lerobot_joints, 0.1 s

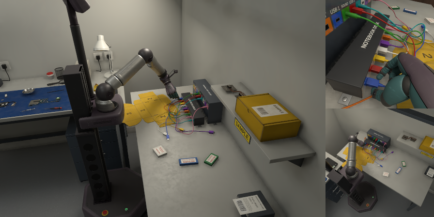R joints -30 65 23 71 113 -80 0, 579 262 887, 47 -5 -88, -7 -100 2, 10, tips 16 30 124, 15 65 125, 6 45 63, -10 43 56, -22 41 51. Torso joints 726. Base. Camera 205 -1341 1819, 13 84 -53, 98 -17 -4
{"j1.pos": -29.8, "j2.pos": 64.8, "j3.pos": 22.7, "j4.pos": 71.1, "j5.pos": 113.4, "j6.pos": -80.0, "j7.pos": -0.3, "grip.pos": 10, "thumb_x.pos": 15.7, "thumb_y.pos": 30.0, "thumb_z.pos": 124.1, "index_x.pos": 15.5, "index_y.pos": 64.8, "index_z.pos": 125.2, "middle_x.pos": 6.2, "middle_y.pos": 45.3, "middle_z.pos": 63.2, "ring_x.pos": -9.9, "ring_y.pos": 43.1, "ring_z.pos": 56.5, "little_x.pos": -22.0, "little_y.pos": 41.4, "little_z.pos": 51.4, "t1.pos": 726.1, "forward.pos": 0.0, "left.pos": 0.0, "turn_left.pos": 0.0}

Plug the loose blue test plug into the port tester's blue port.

{"j1.pos": -29.8, "j2.pos": 63.1, "j3.pos": 23.0, "j4.pos": 72.7, "j5.pos": 113.5, "j6.pos": -80.3, "j7.pos": 0.0, "grip.pos": 11, "thumb_x.pos": 15.7, "thumb_y.pos": 28.6, "thumb_z.pos": 124.1, "index_x.pos": 14.6, "index_y.pos": 64.2, "index_z.pos": 125.1, "middle_x.pos": 6.2, "middle_y.pos": 43.9, "middle_z.pos": 70.3, "ring_x.pos": -9.9, "ring_y.pos": 42.1, "ring_z.pos": 60.9, "little_x.pos": -21.4, "little_y.pos": 39.3, "little_z.pos": 55.2, "t1.pos": 726.1, "forward.pos": 0.1, "left.pos": 0.0, "turn_left.pos": 0.0}
